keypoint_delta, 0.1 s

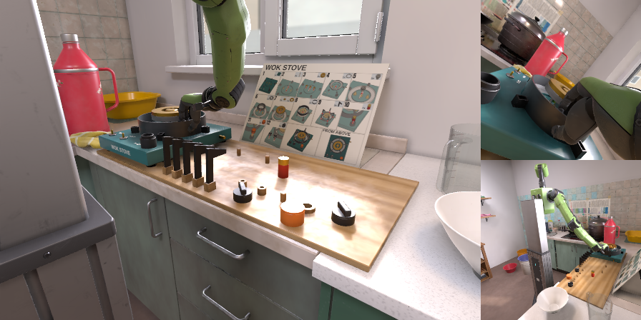R -166 198 845, -32 86 40, -58 -51 63, 18, tips 15 30 124, 20 63 125, 4 63 125, -13 66 122. Base. Camera 1097, -1 35 94, 100 2 0

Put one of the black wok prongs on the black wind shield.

R503484502499503494491498498t500500500i501500500m500501500r500499500 B500500500
